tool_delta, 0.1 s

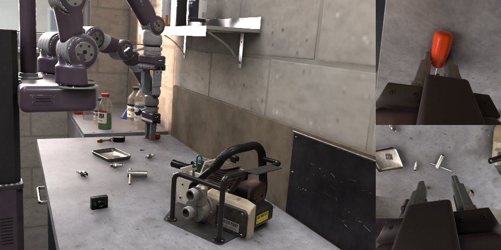R -120 183 1480, 0 100 0, 67 0 -75, 50. L -158 478 2013, 0 100 -1, 62 0 -78, 29. Base. Camera 1394, 1 20 98, 100 -5 0

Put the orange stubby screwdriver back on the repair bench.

R501500500 L499501504500500500517 B500500500
